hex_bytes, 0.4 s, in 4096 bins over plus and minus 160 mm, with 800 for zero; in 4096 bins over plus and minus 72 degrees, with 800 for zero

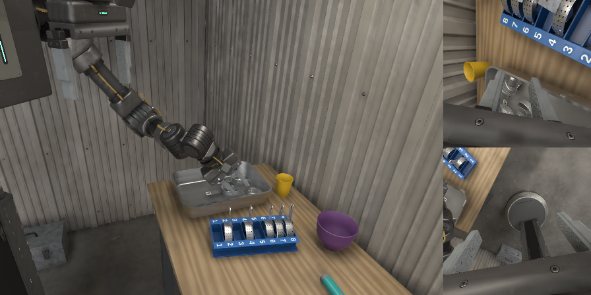R -195 121 471, 0 100 0, -38 0 -92, 110. L 74 491 738, 61 78 16, -75 63 -20, 36. Camera 616, 2 44 90, 100 -4 0

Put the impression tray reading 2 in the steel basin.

800802800800800800000BA560E8587ED84930CAC5
